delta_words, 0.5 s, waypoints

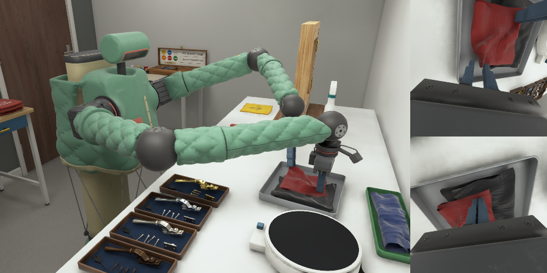R 366 521 831, 0 100 0, -48 0 -88, 2. L 310 513 976, -4 89 -46, -51 -41 -75, 20. Base. Camera 558, 0 39 92, 100 0 0

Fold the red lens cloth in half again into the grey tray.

R left 4 down 6 near 8 tipaway 0 open 22 L right 3 up 38 away 17 tipaway 3 tipright 2 open 6 B500500500
